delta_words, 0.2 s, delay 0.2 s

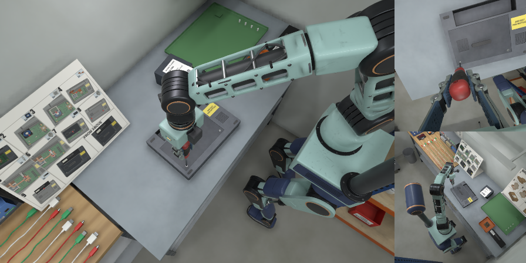R -33 687 287, 1 100 0, 65 -1 76, 31. Base. Camera 884, 0 89 45, 100 0 0

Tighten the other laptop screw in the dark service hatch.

R right 1 up 1 away 3 ccw 53 close 9 B500500500
